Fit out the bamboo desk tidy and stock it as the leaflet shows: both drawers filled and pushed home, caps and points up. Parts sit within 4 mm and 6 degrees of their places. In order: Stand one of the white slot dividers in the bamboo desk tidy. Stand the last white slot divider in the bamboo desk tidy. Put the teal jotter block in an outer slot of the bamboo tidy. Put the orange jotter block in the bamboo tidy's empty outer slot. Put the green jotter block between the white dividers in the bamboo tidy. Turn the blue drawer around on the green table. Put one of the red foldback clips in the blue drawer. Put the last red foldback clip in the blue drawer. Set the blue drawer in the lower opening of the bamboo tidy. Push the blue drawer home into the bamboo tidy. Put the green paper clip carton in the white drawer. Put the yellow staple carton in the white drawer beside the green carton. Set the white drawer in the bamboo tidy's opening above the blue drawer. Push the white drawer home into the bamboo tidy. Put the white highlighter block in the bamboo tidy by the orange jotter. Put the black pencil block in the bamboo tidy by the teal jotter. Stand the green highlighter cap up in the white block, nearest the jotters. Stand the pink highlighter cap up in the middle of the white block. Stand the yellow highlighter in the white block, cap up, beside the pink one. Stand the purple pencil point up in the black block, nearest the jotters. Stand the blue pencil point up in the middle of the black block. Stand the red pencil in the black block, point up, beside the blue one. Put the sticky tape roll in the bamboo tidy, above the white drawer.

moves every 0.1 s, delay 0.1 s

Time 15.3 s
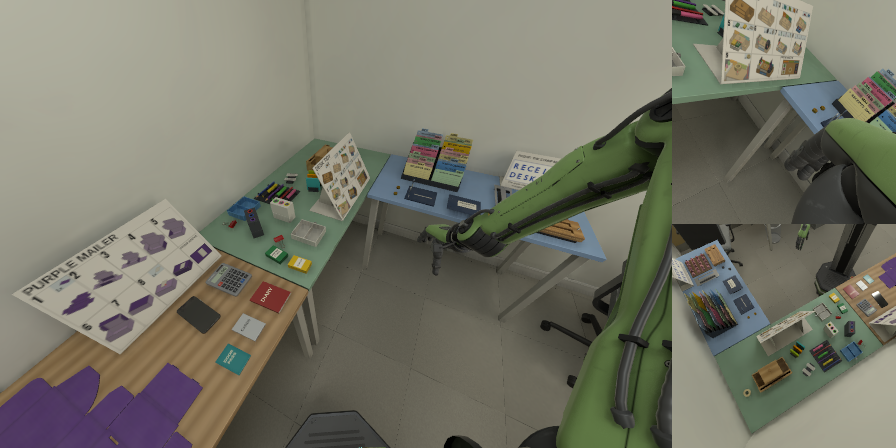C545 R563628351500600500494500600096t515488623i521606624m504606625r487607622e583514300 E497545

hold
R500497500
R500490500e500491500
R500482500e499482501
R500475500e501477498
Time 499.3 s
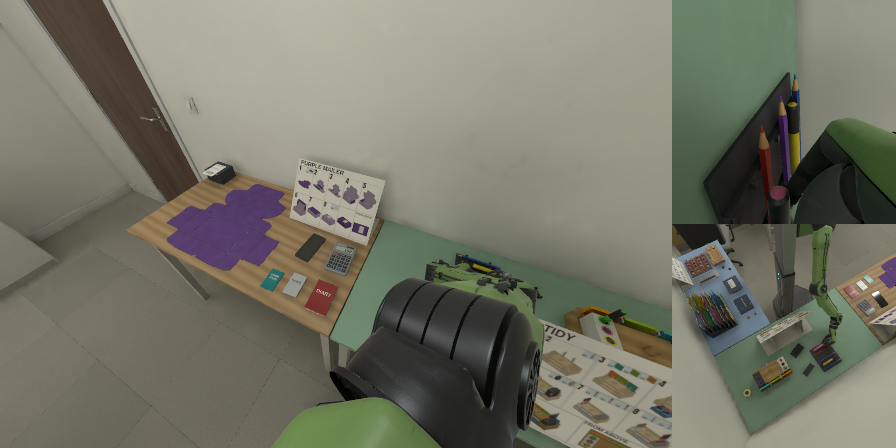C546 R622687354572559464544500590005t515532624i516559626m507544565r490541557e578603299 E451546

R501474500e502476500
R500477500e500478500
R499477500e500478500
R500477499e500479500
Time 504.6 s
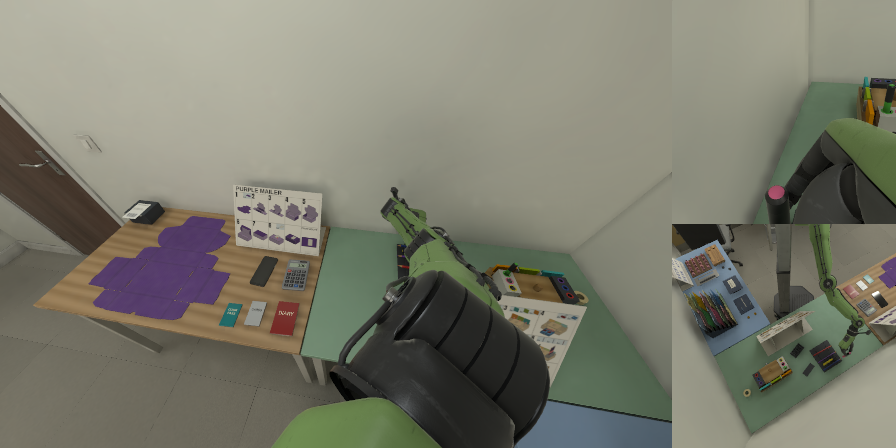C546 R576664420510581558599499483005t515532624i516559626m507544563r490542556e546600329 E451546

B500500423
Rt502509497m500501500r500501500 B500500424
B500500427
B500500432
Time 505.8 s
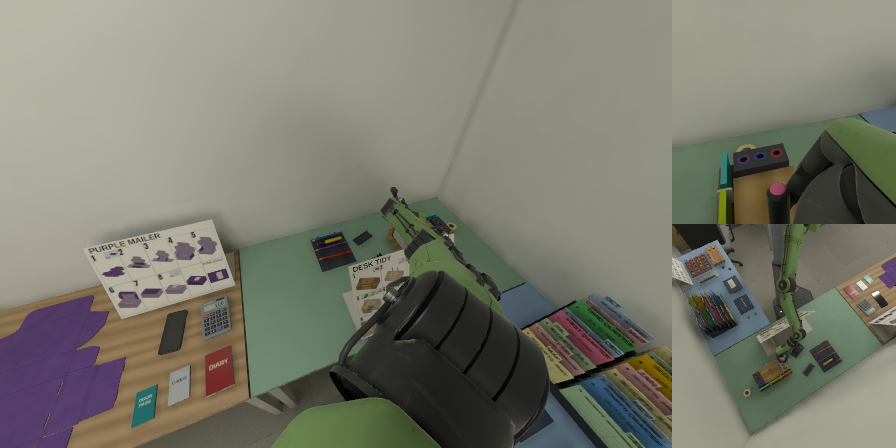C546 R576664420510581558599499484005t516532624i516559626m507545563r490543556e549600328 E451546

Rt500508498
hold
R500500500
hold
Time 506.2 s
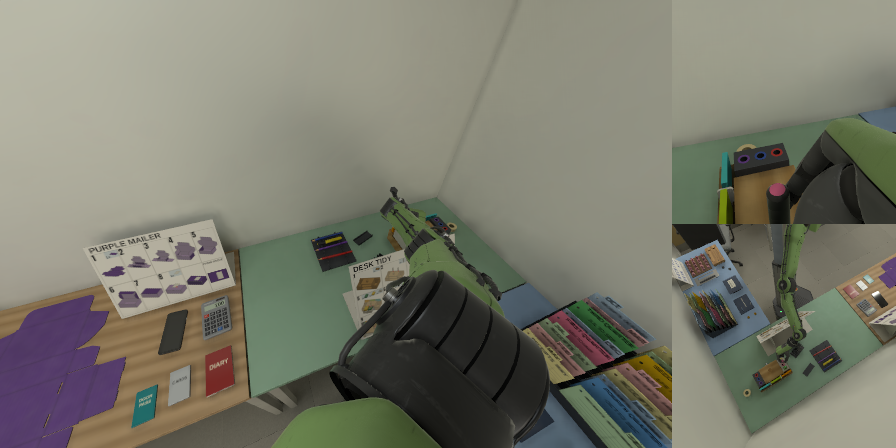C546 R576664420510581558599499484005t516532624i516559626m507545563r490543556e550600327 E451546

hold
R500500500500494498500
R500499501499489496500
R501499501499492497500
hold
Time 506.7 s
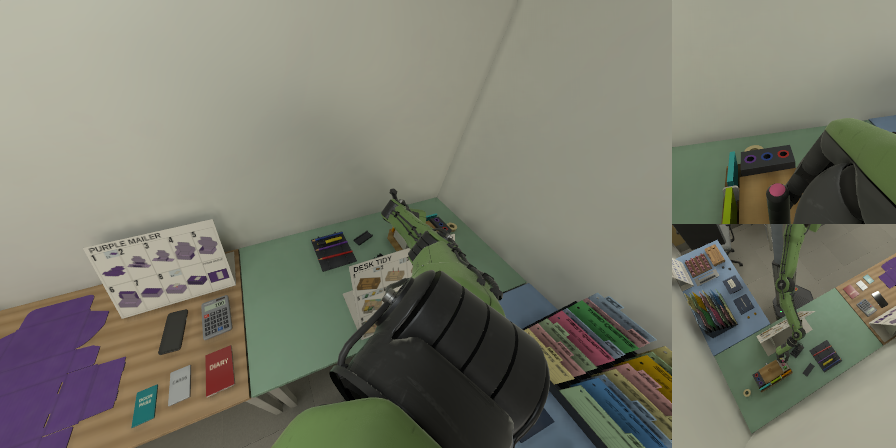C546 R576664420508581558600496492005t516532624i516559626m507545563r490543556e552600326 E451546

R499500500
hold
hold
R500505499e500505500
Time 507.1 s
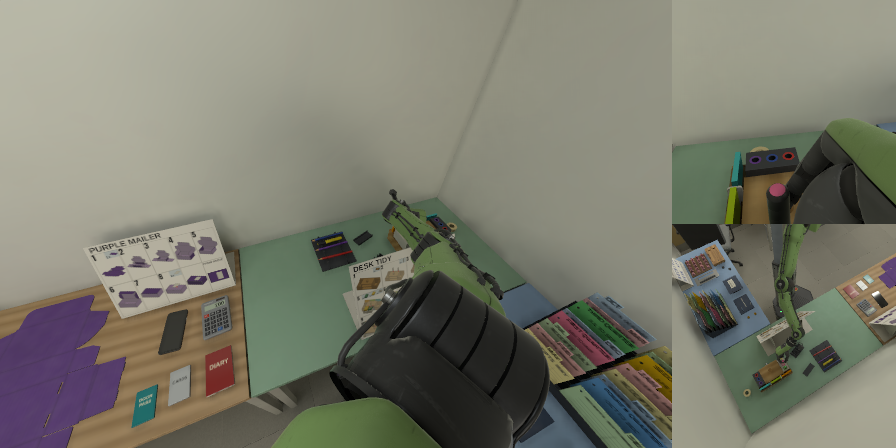C546 R576664421507581558600495494005t516532624i516559626m507545563r490543556e553600325 E451546

R500512499e500512500
R500516500e500516500
R499513501e500514500
Re500507500
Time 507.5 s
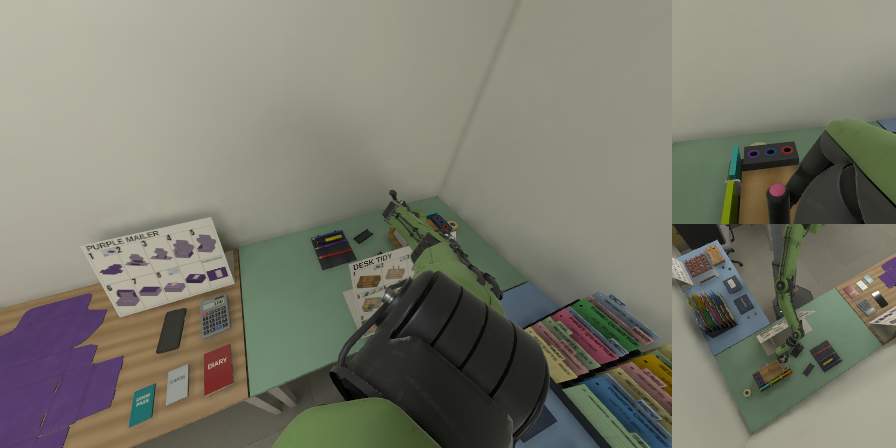C546 R576664420507581558600495494005t516532624i516559626m507545563r490543556e553600325 E451546

R500500500
Rt500508498i501491497
hold
hold
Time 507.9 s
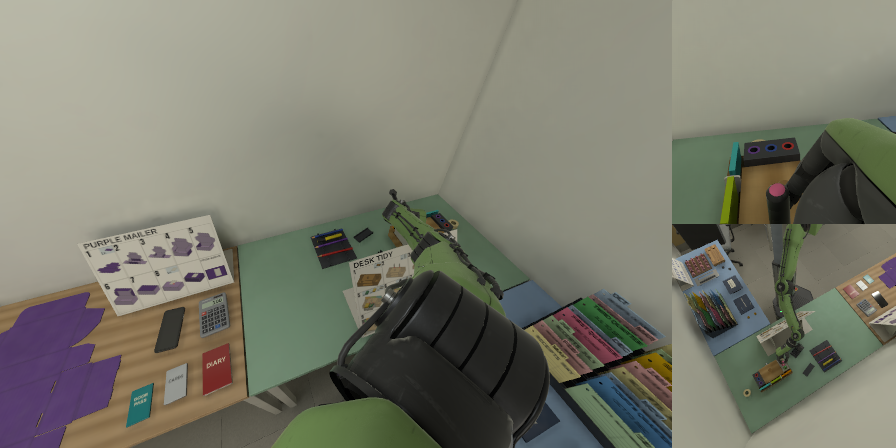C546 R576664421507581558600495494005t516532624i516559626m507545563r490543556e553600325 E451546

hold
R500505500e501506500
R500513499e501514500
R499520500e499519500
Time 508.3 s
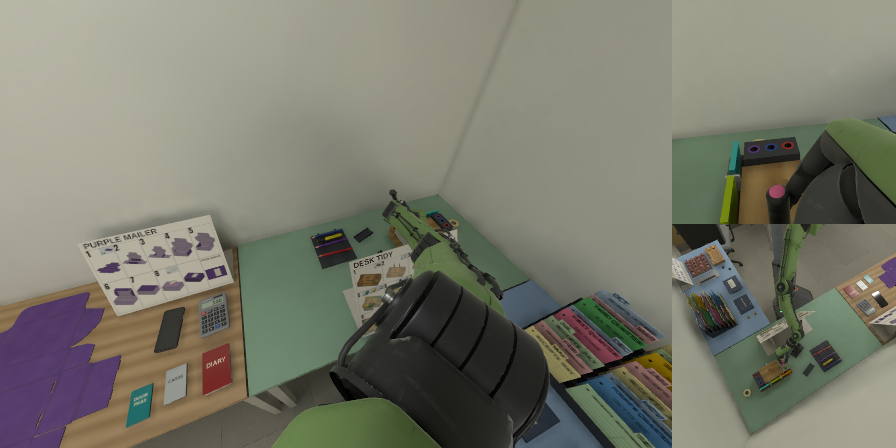C546 R576664421507581558600495494005t515532624i516559626m507545563r490543556e553600325 E451546

R499523501e499522500
R500521501e500522500
R500515500e501517500
Re501508500
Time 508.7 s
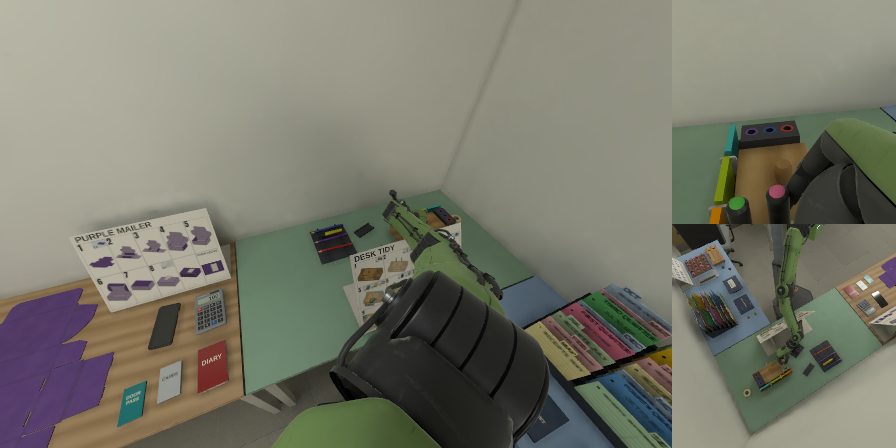C546 R576664421507581558600496494005t515532624i516559626m507545563r490543556e553600325 E451546

hold
R500500499
hold
hold
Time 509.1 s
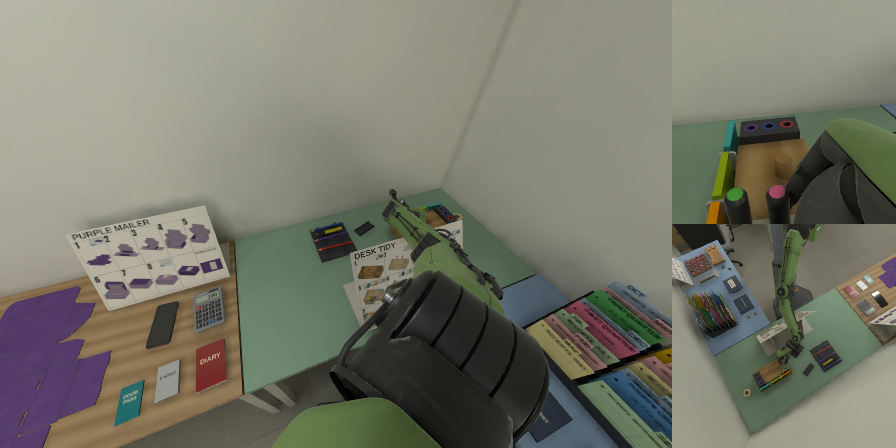C546 R576664421507581558600495494005t515532624i516559626m507545563r490543556e553600326 E451546

Rt501506498i501494498
Rt500502499i500498499
Rt500499500i500501500
Rt500498500i500502500
Rt500497500i500503500
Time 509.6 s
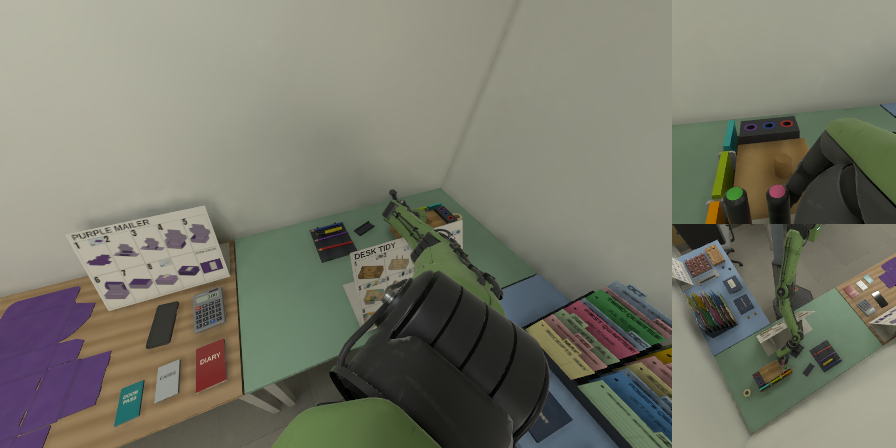C546 R576664421507581558600495494007t515531624i516560626m507545563r490543556e553600325 E451546

Rt500496500i499504500
Rt500496500i499506500m500498503r500498504
Rt500499501m500499504r500497506
Rm499499508r500497507
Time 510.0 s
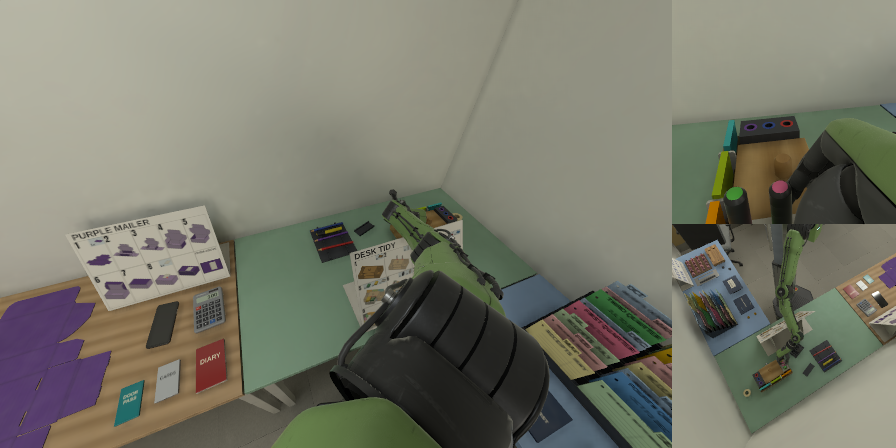C546 R576664421507581558600495494013t515527624i515565626m507544565r490542558e553600325 E451546

Rr500499506
Rm499500503
Rm500500502
Rm500500502r500500501
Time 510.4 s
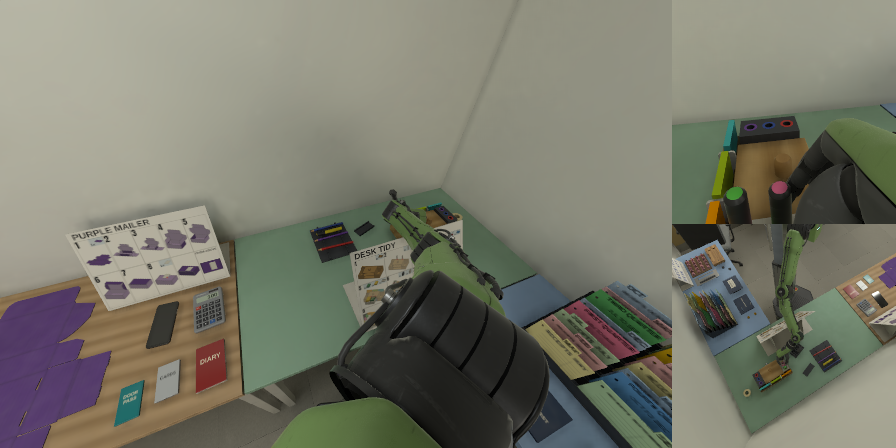C546 R576664421507581558600495494013t515527625i515567626m506543571r490540565e553600325 E451546

hold
Rm500500502
Rm500500502
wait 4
R500497500
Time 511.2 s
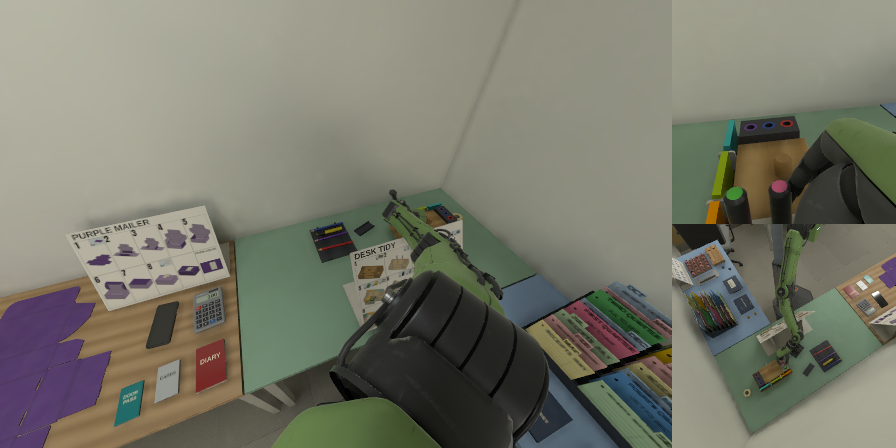C546 R576664421507581558600495494013t515527625i515567626m506543574r490540566e553600325 E451546

R500491500e501492500
R500482499e500483500
R500476499e501477499
R500474498e502477499
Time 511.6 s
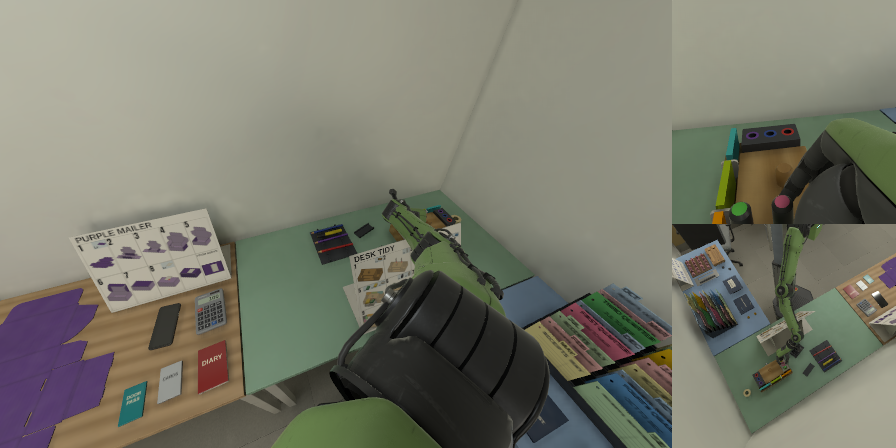C546 R576663421507581558600495494013t515527625i515567626m506543574r490540566e553600325 E451546

R500476499e501478500
R501481500e499479500
R500489500e499487500
hold
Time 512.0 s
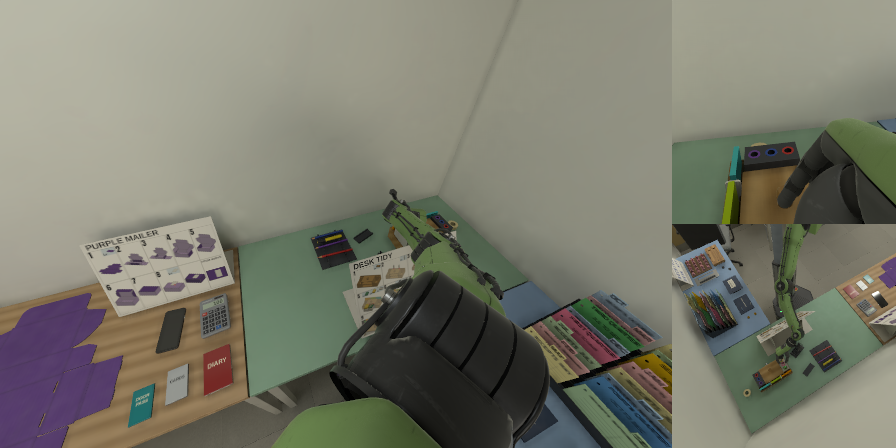C546 R576663421507581558600495494013t515527625i515567626m506543574r490540566e553601326 E451546

hold
hold
R500499500
hold
B500500503
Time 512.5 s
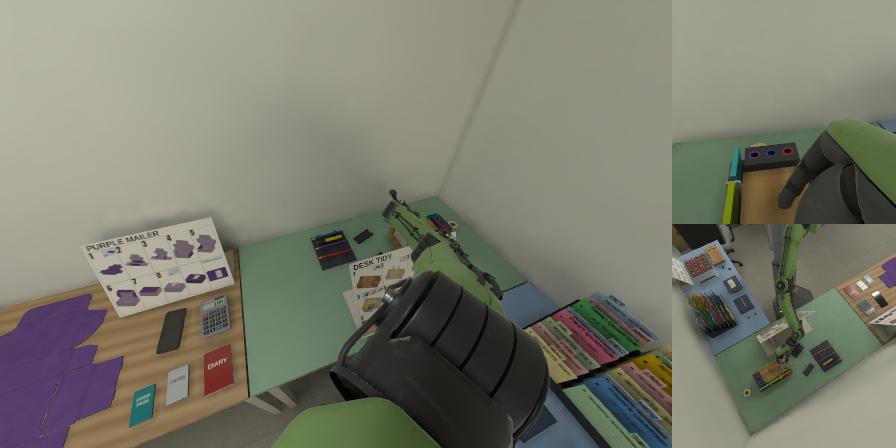C546 R576664421507581558600495494013t515527625i515567626m506543574r490540566e553600325 E451546

B500500511
B500500524
R498499500 B500500536
B500500547
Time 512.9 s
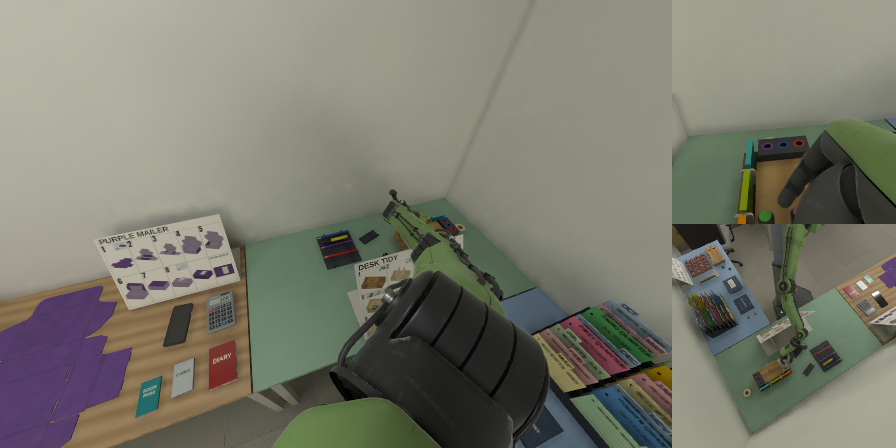C546 R576664421507581558600495494013t515527625i515567626m506543574r490540566e554600325 E451546

R498499500 B500500557
B500500564
R499500500 B500500570
B500500574
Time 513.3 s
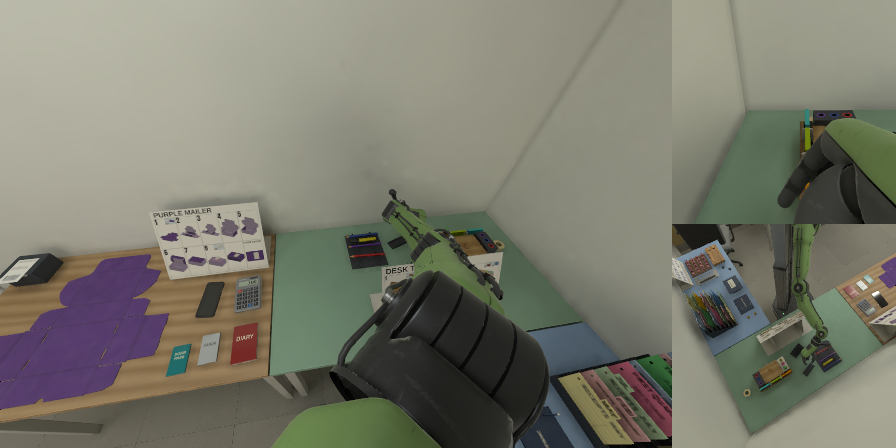C546 R575663421507581558600495494013t515527625i515567626m506543574r490540566e555600324 E451546

R498499499 B500500576
B500500575
B500500573
R501500500 B500500569
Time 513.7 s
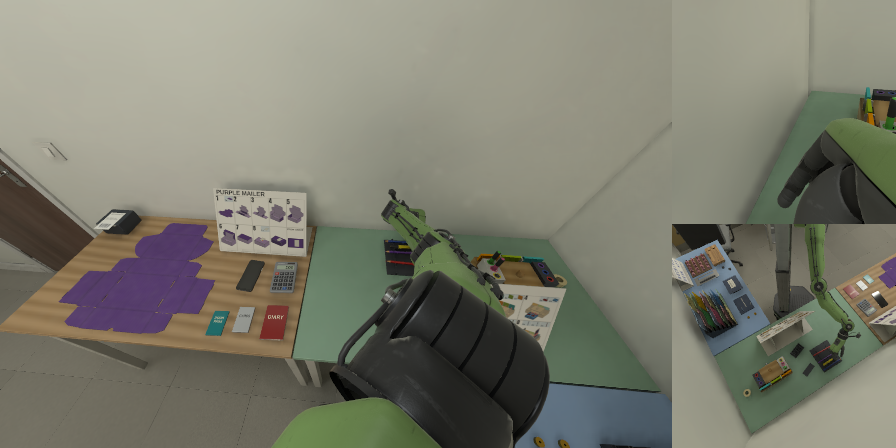C546 R575663421507581558600495494013t515527625i515567626m506543574r490540566e553600325 E451546

B500500562
B500500554
B500500544
R501500499 B500500534
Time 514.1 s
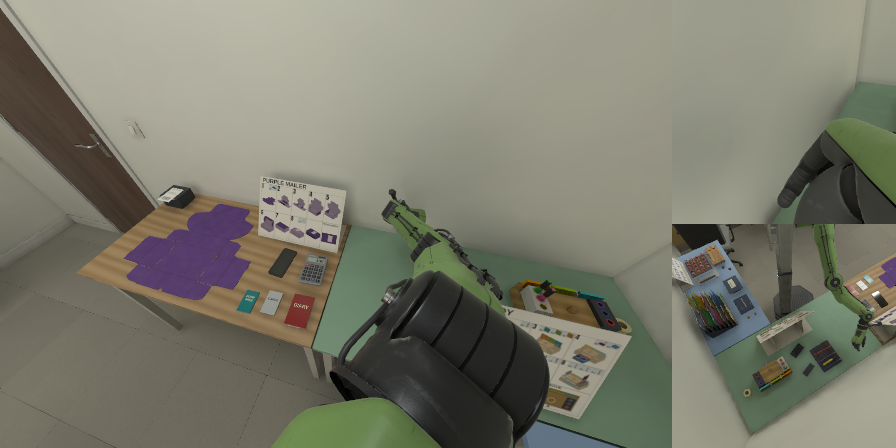C546 R575664421507581558600495494013t515527625i515567626m506543574r490540566e555600325 E451546

B500500521
R502499500 B500500509
R502500500
hold
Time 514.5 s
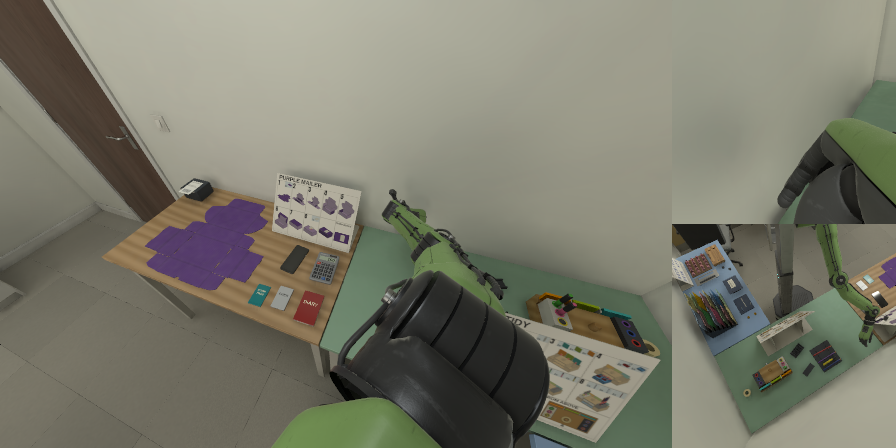C546 R576663421508581558600495494013t515527625i515567626m506543574r490540566e553600325 E451546

R500500500
hold
hold
R504502497495496496500i500499500
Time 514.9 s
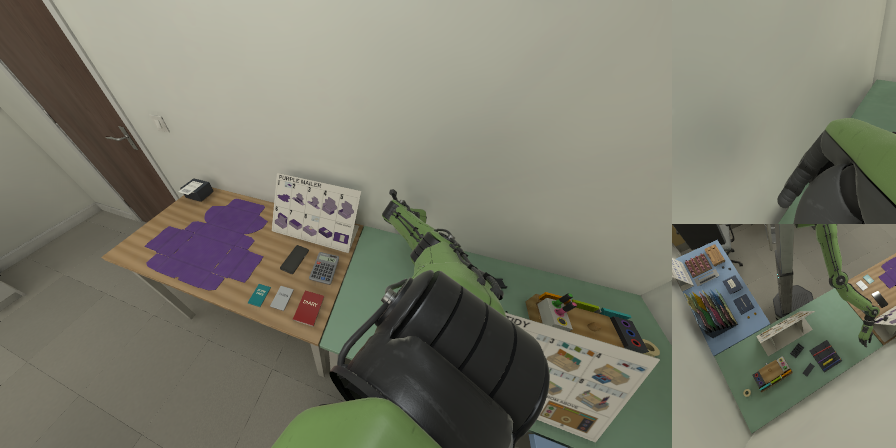C546 R576664421507581558600495494013t515527625i515567626m506543574r490540566e553600325 E451546

R510504494489491491500
R517505491483486487500
R521506488478483484500
R524506486475482482500
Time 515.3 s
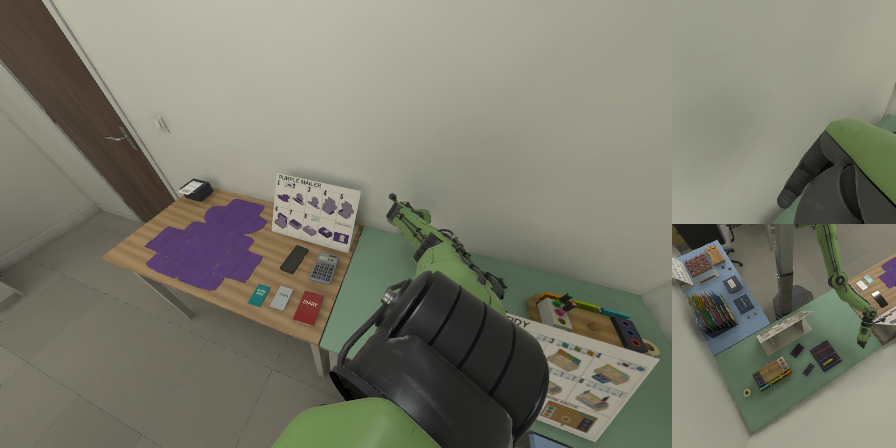C546 R581666417512590542597481512013t515527625i515567626m506543574r490540566e554600325 E451546

R524505485475481482500
R525504485474481482500
R525502484474482483500
R526500484474483483500
